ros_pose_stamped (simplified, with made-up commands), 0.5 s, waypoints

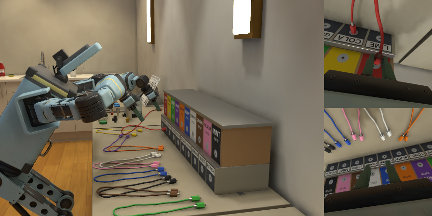R 521 -226 221, 58 0 -82, 0 100 0, 38. L 717 303 158, 49 -2 -87, 2 100 -1, 19. Base. Camera 296 -1735 557, 21 96 -19, 98 -21 -1
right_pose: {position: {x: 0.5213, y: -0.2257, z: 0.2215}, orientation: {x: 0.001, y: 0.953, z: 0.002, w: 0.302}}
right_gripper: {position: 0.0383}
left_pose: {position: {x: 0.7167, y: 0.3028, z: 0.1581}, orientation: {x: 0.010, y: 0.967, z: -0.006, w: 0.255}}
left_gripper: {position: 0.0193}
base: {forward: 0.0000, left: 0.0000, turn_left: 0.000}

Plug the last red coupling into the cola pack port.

right_pose: {position: {x: 0.5215, y: -0.2261, z: 0.2220}, orientation: {x: 0.001, y: 0.953, z: 0.002, w: 0.302}}
left_pose: {position: {x: 0.7264, y: 0.3032, z: 0.1512}, orientation: {x: 0.010, y: 0.966, z: -0.003, w: 0.257}}
left_gripper: {position: 0.0003}
base: {forward: 0.0001, left: 0.0000, turn_left: 0.000}
